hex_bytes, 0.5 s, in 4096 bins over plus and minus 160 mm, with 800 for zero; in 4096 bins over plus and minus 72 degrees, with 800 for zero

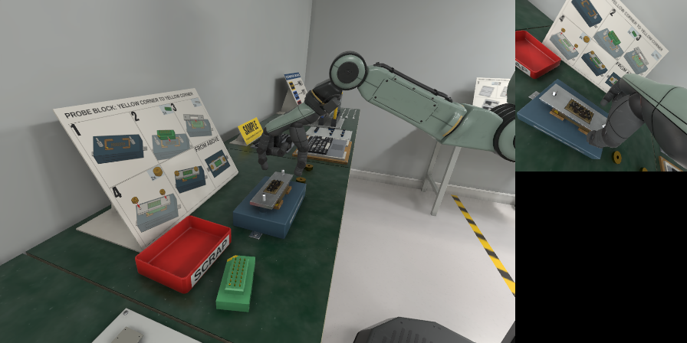R 65 246 594, 1 100 1, -93 0 37, 44, tips 20 12 149, 19 99 150, 8 52 89, -13 48 80. Camera 353, 1 40 91, 100 -3 0

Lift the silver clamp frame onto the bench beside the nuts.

9A283B8938008008009DF800800800800800800800800800800800800
